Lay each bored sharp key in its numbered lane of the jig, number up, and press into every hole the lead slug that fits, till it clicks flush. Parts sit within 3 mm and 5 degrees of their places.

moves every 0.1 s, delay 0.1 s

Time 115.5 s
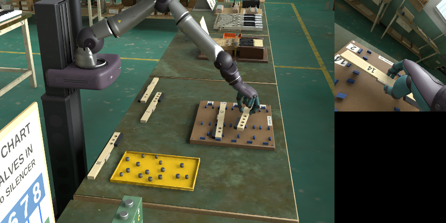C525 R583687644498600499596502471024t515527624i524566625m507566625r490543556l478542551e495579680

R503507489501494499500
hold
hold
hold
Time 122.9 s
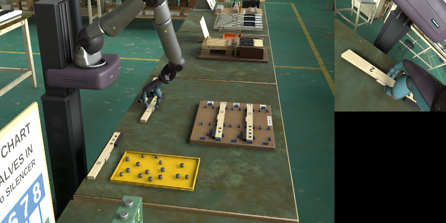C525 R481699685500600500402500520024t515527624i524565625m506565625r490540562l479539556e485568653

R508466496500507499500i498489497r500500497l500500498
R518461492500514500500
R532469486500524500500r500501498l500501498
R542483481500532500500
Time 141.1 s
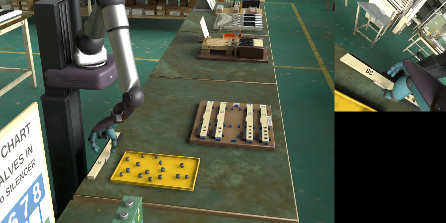C525 R442695578500600500402500518045t515517625i524576626m506577625r490540566l479538559e451566614

hold
hold
hold
R499499502
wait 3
R500508500t500505500i500494500m500495500
R501515499e500512490
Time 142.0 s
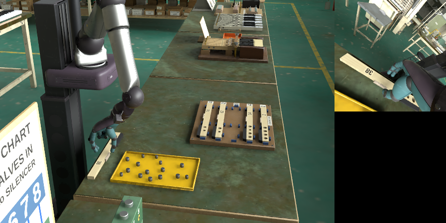C525 R442695578500600500402500517045t515517625i524576626m506577625r490540566l479538559e451566614

R501515499t500505500i500494500m500495500e499512489
Rt500505500i500494500m500495500
Rt500505500i500494500m500495500
R499500501t500505500i500493500m500495500
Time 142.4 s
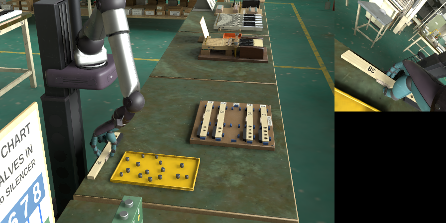C525 R442699578500600500402500517033t515522625i524569626m506571625r490540566l479538559e451569611

Rt500505500i500493500m500495500
Rt500500499i500499500m500495500
Ri500500499m500494500
Rt501512497i499492497m500497498r500500499l500501500
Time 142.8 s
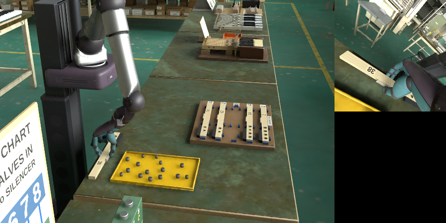C525 R442699578500600500402500517026t515524625i524565627m506565626r490540566l479538559e451569611

Rt502522495i498488497m499494497r500500497l500501498
Rt502528492i498486496m499491495l501500497
Rr500500497l501500497
R499498501r500500497l501500498
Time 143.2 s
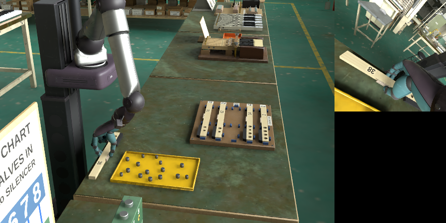C525 R442699578500600500402500517024t515526624i524564626m506565625r490540563l479539557e451569611

R499490501r500500497l500500498e492494502
R500479502500499500500i498486495r500500497l500500498
R506466504500494500500
R513460507500488500500r500501497l500501498
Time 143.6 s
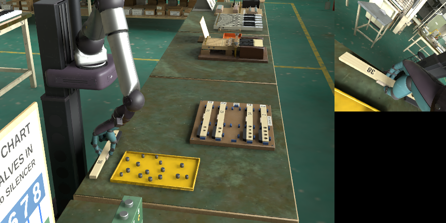C525 R442697578500600500401500517024t514526624i524564626m506565625r490540560l479539555e449567612

R525468513500478500500
R533482517500470500500
R539494520500465500500t504525492r499501498l500501499
R541498520500463500500
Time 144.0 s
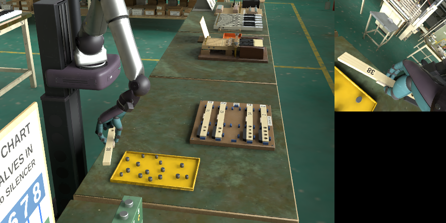C525 R450686582500600500400500491023t514526624i525563626m506565625r490541558l479540553e450558622

R542499521500462500500
R542499521500462500500r500502499l500501499
R541500521500462500500
R541500521500463500500
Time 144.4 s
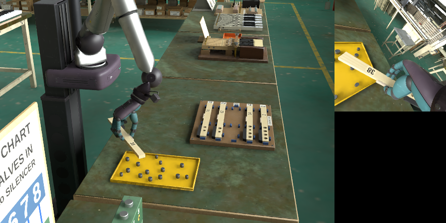C525 R463686588500600500411500454023t514526624i525563626m506565625r490542556l478541551e454556628

R541500521500463500500
R541499521500463499500
R541499521500462499500
R542499521500462499500
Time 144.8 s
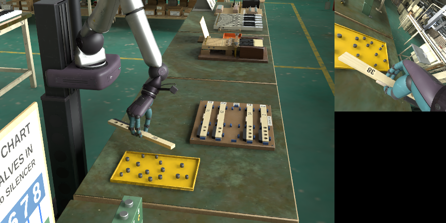C525 R477686595499600500439500421023t514526624i525563626m506565625r490543556l478542551e459554634

R545499522500462500500
R546499522500463500500
R548499523500462500500t505525492i497485495
R549499524500462500500
